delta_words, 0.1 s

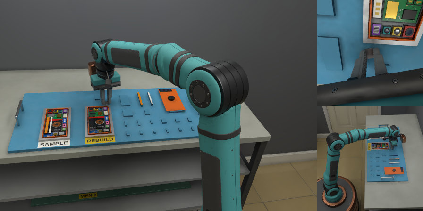R -165 685 1036, 0 100 0, -88 0 -48, 16. Camera 710, 4 55 83, 100 -8 0

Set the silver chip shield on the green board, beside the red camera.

R up 9 near 1 tipaway 0 close 2
